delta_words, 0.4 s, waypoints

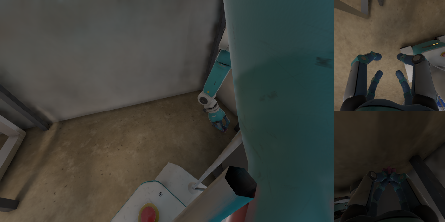R 308 537 389, 53 78 -32, 78 -60 -18, 5, tips 0 -8 122, 0 0 120, 0 10 120, -10 0 120. L -413 98 -114, 0 100 -1, 21 0 98, 49, tips 0 31 123, 31 0 123, 0 -31 123, -31 0 123. Base. Head -52 46. Camera 595, 0 72 70, 100 0 0

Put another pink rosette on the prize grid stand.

R left 24 up 4 near 33 tipnear 1 cw 23 tipright 4 close 5t500510494i491500494m500491495r509500496 L close 1t500499500i500500500m500500500r500500500 B500500500
